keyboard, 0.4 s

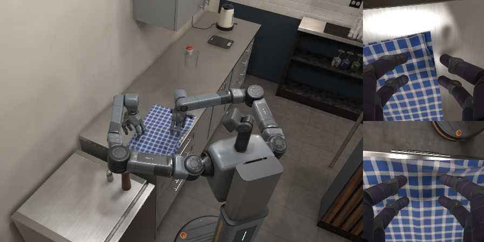R 76 1478 1476, 0 100 -1, -34 0 -94, 56, tips 22 -37 176, 22 37 176, -22 37 176, -22 -38 176. L -202 1457 1397, 0 100 0, -85 0 52, 55, tips 22 37 175, 22 -37 176, -22 -38 176, -22 38 176. Camera 2449, 5 69 72, 100 -7 0

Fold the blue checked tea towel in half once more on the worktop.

R> d7 f19 w2 L> d11 w30 e15
